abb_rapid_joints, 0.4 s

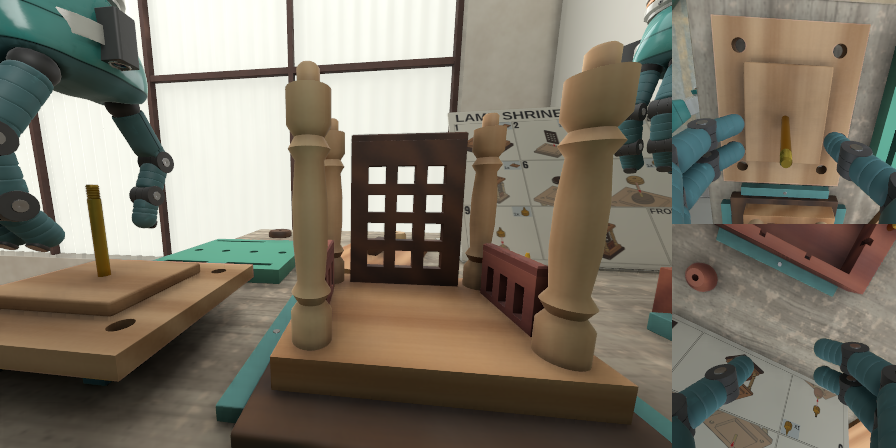R joints 130 112 -83 116 111 -99 -70, 399 -404 152, 0 0 -100, -22 98 0, 45, tips 0 -32 145, 12 30 146, -12 30 146. L joints 129 73 -79 130 -70 87 70, 383 139 97, 0 0 -100, 97 -25 0, 59, tips 0 39 145, 12 -37 146, -12 -38 147. Torso joints 355. Base. Camera 183 -13 116, 98 -14 -14, -14 -99 0
T_ROB_R: MoveAbsJ [129.8,112.2,-82.9,115.7,110.9,-99.4,-69.6], vmax, fine, tool0;
T_ROB_R: g_MoveTo 44.6;
T_ROB_R: Set_thumb [0.0,-31.6,145.3];
T_ROB_R: Set_index [11.5,30.1,146.4];
T_ROB_R: Set_middle [-11.5,30.1,146.4];
T_ROB_L: MoveAbsJ [129.0,72.9,-78.5,129.5,-70.3,86.6,70.1], vmax, fine, tool0;
T_ROB_L: g_MoveTo 59.1;
T_ROB_L: Set_thumb [0.0,38.7,145.4];
T_ROB_L: Set_index [11.5,-37.3,146.1];
T_ROB_L: Set_middle [-11.5,-37.7,146.5];
Set_torso [354.7];
Set_base [0.0,0.0,0.0];

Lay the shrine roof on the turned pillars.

T_ROB_R: MoveAbsJ [129.6,112.1,-83.1,115.8,110.7,-99.2,-69.6], vmax, fine, tool0;
T_ROB_R: g_MoveTo 45.1;
T_ROB_R: Set_thumb [0.0,-31.9,145.4];
T_ROB_R: Set_index [11.5,30.4,146.4];
T_ROB_R: Set_middle [-11.5,30.4,146.4];
T_ROB_L: MoveAbsJ [128.1,73.0,-80.6,130.4,-72.5,84.7,70.1], vmax, fine, tool0;
T_ROB_L: g_MoveTo 59.4;
T_ROB_L: Set_thumb [0.0,39.0,145.4];
T_ROB_L: Set_index [11.5,-37.7,146.2];
T_ROB_L: Set_middle [-11.5,-38.3,146.5];
Set_torso [355.8];
